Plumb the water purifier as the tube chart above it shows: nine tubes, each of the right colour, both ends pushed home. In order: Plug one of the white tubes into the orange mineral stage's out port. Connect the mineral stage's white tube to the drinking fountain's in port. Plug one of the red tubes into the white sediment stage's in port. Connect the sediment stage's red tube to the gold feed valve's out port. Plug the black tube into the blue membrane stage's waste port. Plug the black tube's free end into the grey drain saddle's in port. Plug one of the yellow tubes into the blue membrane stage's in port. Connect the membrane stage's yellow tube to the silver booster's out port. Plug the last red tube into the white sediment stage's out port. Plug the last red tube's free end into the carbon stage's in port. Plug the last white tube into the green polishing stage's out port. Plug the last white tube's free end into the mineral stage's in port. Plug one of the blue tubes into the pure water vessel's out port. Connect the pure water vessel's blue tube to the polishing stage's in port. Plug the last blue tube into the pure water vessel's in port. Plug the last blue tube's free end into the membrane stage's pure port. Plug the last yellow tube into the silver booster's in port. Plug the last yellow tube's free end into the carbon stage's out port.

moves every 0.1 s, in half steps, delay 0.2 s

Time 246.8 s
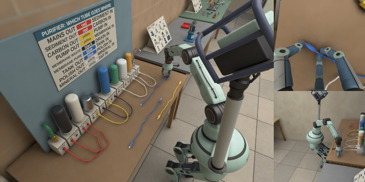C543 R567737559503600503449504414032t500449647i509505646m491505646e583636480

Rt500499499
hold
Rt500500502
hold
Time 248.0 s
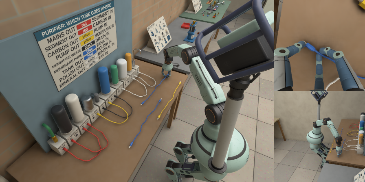C543 R567737559507599507448510415031t500449646i509504647m492504647e582635479

R494490494533500476500t500498502
R496492496533498482500
R498492496533496486500
R498494496529496488500
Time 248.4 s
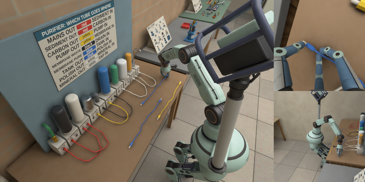C543 R566735558525593529451537421031t500448645i509504646m492504647e576629473

R496496496527498485500
R498496496525500483500
R498496496523502479500
R498494498525504477500
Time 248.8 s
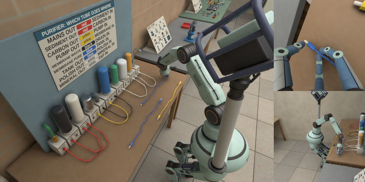C543 R566734558533582548458558430031t500448646i509504646m492504647e572625468

R498496498529502480500
R498496498533498482500
R498496498533496484500
R500498498529494488500
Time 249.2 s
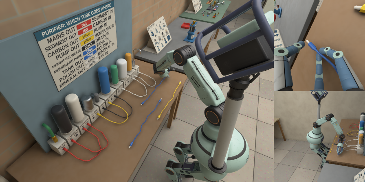C543 R566732558545565562467576444031t500448646i509504646m492504647e566627466

R500498498522494493500
R500498498516496497500
hold
hold
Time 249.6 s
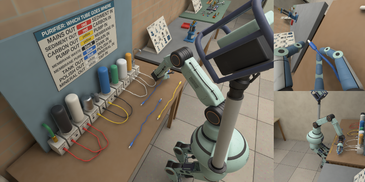C543 R566731558546548575475587458031t500448646i509504646m492504647e563630466

Rt500505500i495498497m504499497
Rt500519501
Rt500512504i495499498m504499498
Rt500512503
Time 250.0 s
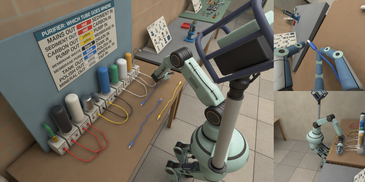C543 R566731558546547576476588460026t500455647i508503646m492503646e562631466

Rt500514501
Rt500518499
Rt500519498
Rt500518497i496499498
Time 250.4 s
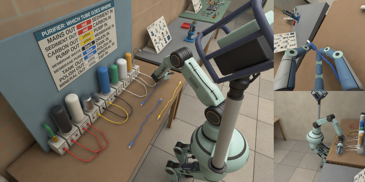C543 R566731558546547576476588460015t500471650i508503646m492503646e562631466

Rt500519495
Rt500520493
Rt500513495
Rt500507496
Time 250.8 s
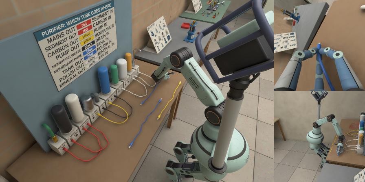C543 R566731558546547576476588460003t500489648i507505646m493505646e562631466

hold
Rt500505497
R498498500
R494482494498500498500
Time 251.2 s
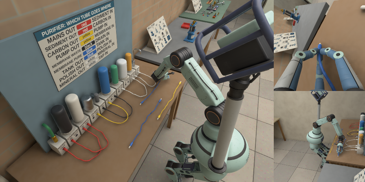C543 R566731558546547576476588460003t500490648i508506646m492506646e562631466

R491462485498502496500
R483426473494506496500
R474392460492510494500
R471368452488512497500
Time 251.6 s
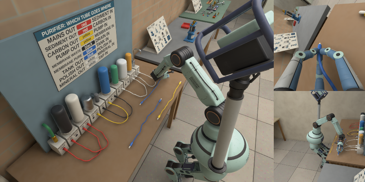C543 R565725555548547574477588459003t500490648i508506646m492505646e562628464

R467354448484512501500
R467346446480510507500
R467346444477508513500
R469348446477504519500
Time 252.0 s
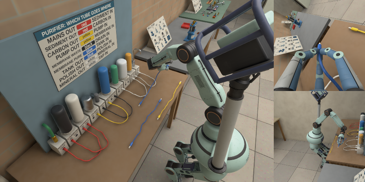C543 R557692543553555564473583451003t500490648i507506646m493506646e569608446

R469344444475500525500
R475354439475490525500
R482366429475478523500
R495394406479464517500
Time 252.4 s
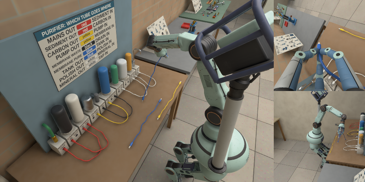C543 R551664532544571555462570439004t500490648i507506646m493506646e577598435

R509424380485450509500
R524454359496440502500
R533472346504432500500
R532486354512430503500
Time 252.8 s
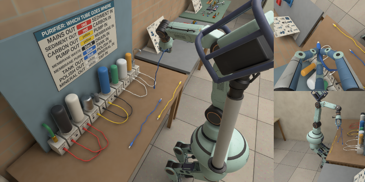C543 R551643506516581557483559421004t500490648i507506646m492506646e601585407

R523494373516432505500
R505512418518442507500
R486532461518452507500
R466550504514462505500
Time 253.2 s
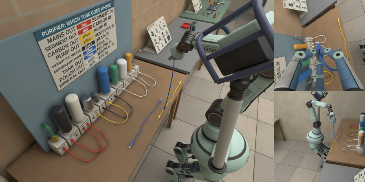C543 R554642480484573567519569430004t500490648i507506646m493506646e631588383

R452560533510470503500
R445570553508474504500
R442576561506478506500
R436580573506480508500
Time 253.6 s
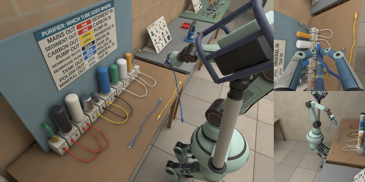C543 R546652484467567567532574441004t500490648i507506646m493506646e629588382

R427582582505482512500
R432590574503482514500
R445598559501482516500
R460600542503482518500
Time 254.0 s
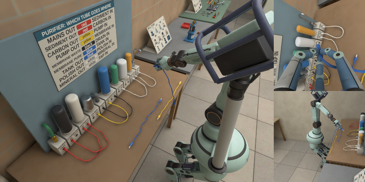C543 R531670499453562563535578448004t500490648i507506646m493506646e609585397

R466604530503482518500
R471600520505480518500
R471594514507480520500
R467584514511480523500
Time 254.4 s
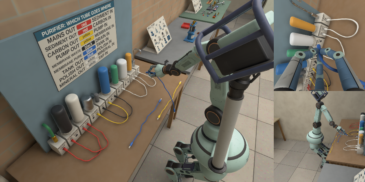C543 R521693507436553556531584455003t500490648i507506646m493506646e588591426

R461576520515482525500
R454568525517482527500
R452564529519484527500
R452562529517488523500
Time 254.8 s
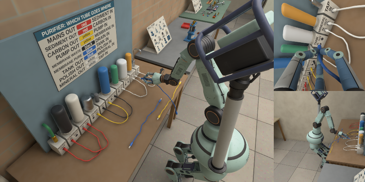C543 R512709511421535550521592468003t500490648i507506646m493506646e574607449

R450560529513492519500
R452554525507496510500
R459548522504498504500
R471534516
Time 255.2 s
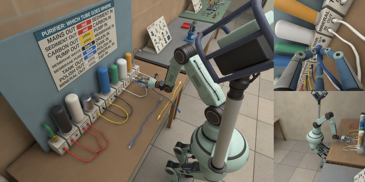C543 R501722517414520547510597478003t500490648i507506646m493506646e564626463

R481524511
R490512503
hold
hold
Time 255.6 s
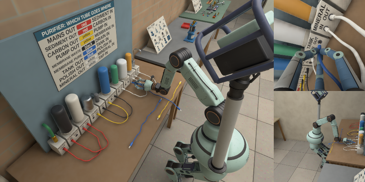C543 R497727520414519547510597479003t500490648i507506646m493506646e562632466

hold
R496502506502502502500
R491504510504502506500
R489506509504500506500
R491506510504500506500
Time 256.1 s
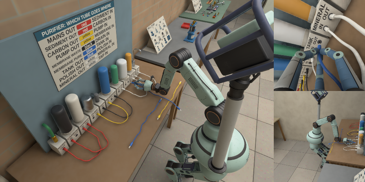C543 R497728520414518547509597479003t500490648i507506646m493506646e561633466

hold
hold
R500502500
hold
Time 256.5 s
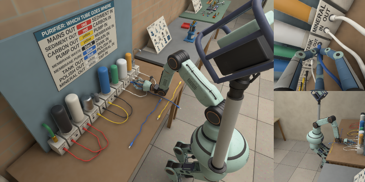C543 R495728522413514548505598481003t500490648i507506646m493506646e560636467

hold
hold
R496500502
R490502501
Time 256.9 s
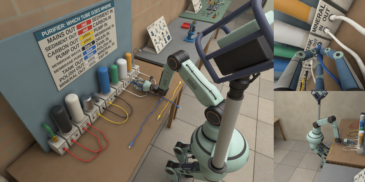C543 R495729522413514548505598481003t500490648i507506646m493506646e559637468

R488502503
R488502505
R488506505498500498500
R488510505496500494500
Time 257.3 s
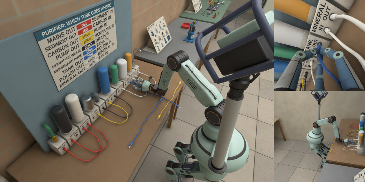C543 R493729523413514548505598481003t500490648i507506646m493506646e559637467

R485508509
R481502513
R477502513
R475500513
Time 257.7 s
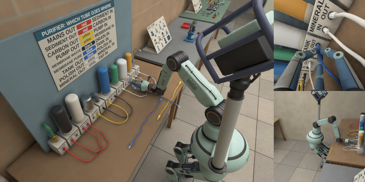C543 R490731524414517548508598480003t500490647i507506646m493506646e558638467

R475500515t500510495
R475500515t500514492m505492496
R479500513500500500500t500517490m507488494
Rt500519488i496494499m509484492
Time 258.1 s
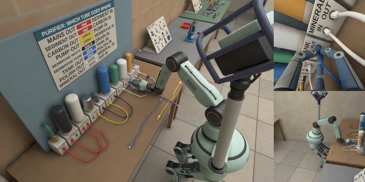C543 R488731525414517548508598480003t500491647i507507645m493507646e557639467

R488502507t500521487i493489498m508481492
R496502502t500523486i496487498m508480491
R502502498t500522487i494489498
R506500496t500505498i497495499m504494498
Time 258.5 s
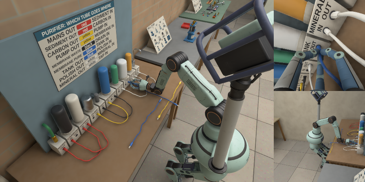C543 R488730525414517547508597479003t500492646i507507645m493507646e557639467

R504500498t500507496m503495497
Rt500506497m503496497
Rt500506497
hold
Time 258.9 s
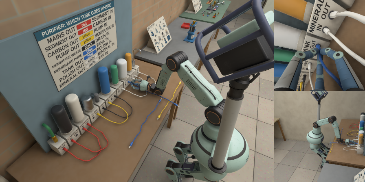C543 R489731525414517548508598480003t500490647i507506646m493506647e558638467

Rt500502498i500498499m500498499
R500500500t500490498i509503500m490504500
Rt500488499i510503500
Rt500485501i509503501m491504501
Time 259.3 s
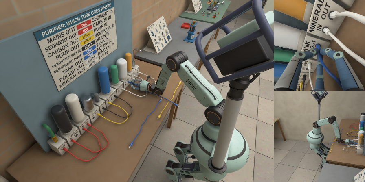C543 R489731525414517548508598480005t500490647i508507646m492507646e558638467

Rt500481502
Rt500480501
Rt500480500
Rt500482499
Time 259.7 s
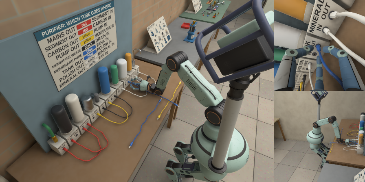C543 R489731525414517548508598480032t500469648i517510647m482510647e558638467

hold
hold
hold
hold
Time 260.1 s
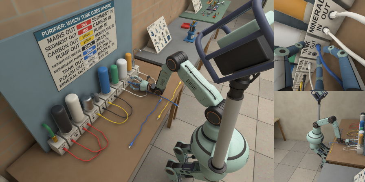C543 R489731525414517548508598480046t500448647i517510647m482511647e558638467

R506488496
R512474493498500500500
R519458489490504499500
R523454485480508499500
R519462485462516500500
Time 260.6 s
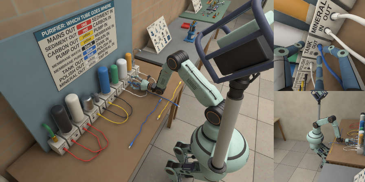C543 R491728524414517548508597479046t500447647i517510647m482511647e559635466

R515474489448524499500
R513480491440530501500
R513482491440536505500
R510484493440540507500
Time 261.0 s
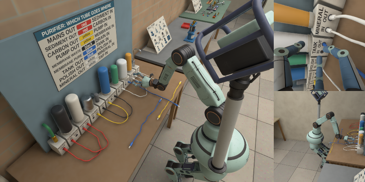C543 R495720521421533551503586448047t500447647i518510647m482511647e564618455

R511484491439542509500
R511482491441546509500
R511482491444548507500
R510484493450546505500
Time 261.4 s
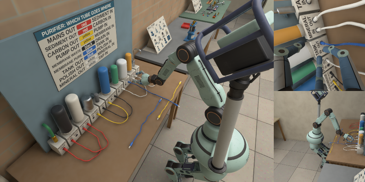C543 R498717519434553554477554419047t500447647i518510647m482511647e567609446

R510484495456544502500
R510486495462540498500
R510488495466536496500
R504492496466536496500
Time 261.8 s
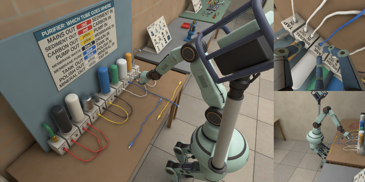C543 R501714518449569552450525417047t500447647i518510647m482511647e569605442

R496498502466538496500
R492508506466542498500
R488514507464548500500
R487516509462556504500
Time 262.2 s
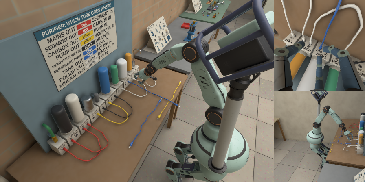C543 R502713517464582544429506430047t500447647i518510647m482511647e569604440

R485514509462564506500
R485514509462568506500
R487516511464572504500
R487516511466570502500
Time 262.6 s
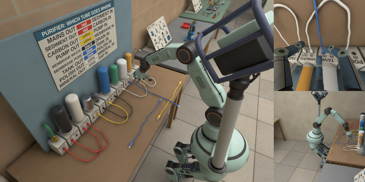C543 R500716518478592532406489466047t500447647i518510647m482511647e564610445

R487516509466570500500
R487520509468564498500
R489528509474552497500
R494544506484534497500
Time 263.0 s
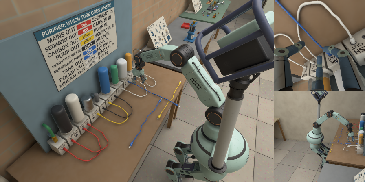C543 R497720520489598515404486523047t500447647i518510647m482511647e558621453

R498554502492518500500
R500546502498506500500
R500532502
R500516500
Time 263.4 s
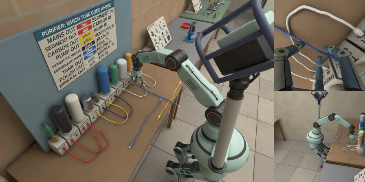C543 R496730520494600503414493551047t500447647i518510647m482511647e553633459

hold
hold
R500502500
Ri491495500m508495500
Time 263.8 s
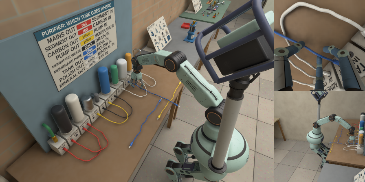C543 R496733521494600504414493550047t500447647i518510647m482511647e553634460

R500500500m509495500
Ri490495499m509494499
Ri493496498m508495498
hold
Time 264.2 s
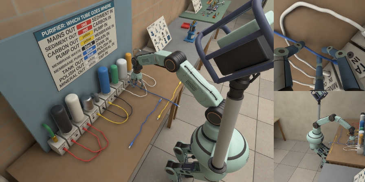C543 R496733521494600504414493550036t500447647i511506647m488507647e553634460

hold
hold
hold
hold
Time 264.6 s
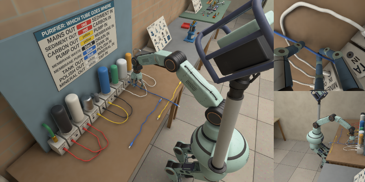C543 R496733521494600504414493550029t500447647i507503646m493503646e553634460

hold
R506494492498502498500
R515484483496506496500
R528472470494512492500
R538464458493516490500
R549464449491514487500
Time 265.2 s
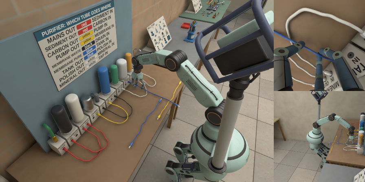C543 R499730517497600501416497555030t500448647i507504646m493505647e554630458

R559468443491512487500
R574474434491508487500
R586484429491502487500
R590490427491500487500
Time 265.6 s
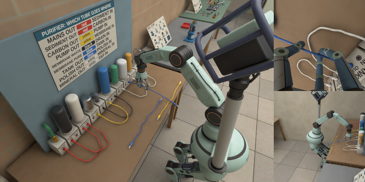C543 R510724507505600496421506561030t500447647i506504646m492505647e558621453

R592492427491500487500m502498499
R594494427491500487500
R592496429489500487500
R584504433485500481500
